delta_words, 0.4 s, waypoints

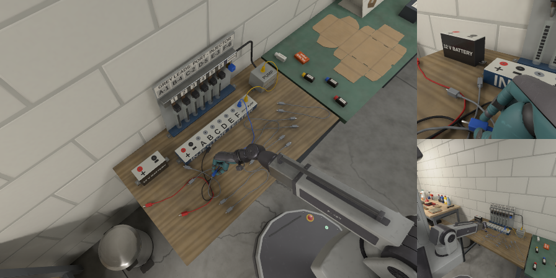R 14 1128 362, -35 82 -45, -80 -1 59, 0, tips 15 36 122, 17 60 122, 7 32 70, -8 28 64, -17 31 57. Base. Camera 1949, -2 90 43, 100 2 0

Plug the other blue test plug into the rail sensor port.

R right 11 up 3 near 13 tipaway 0t502517494i502486496m500500499r500500498l500500501 B500500500
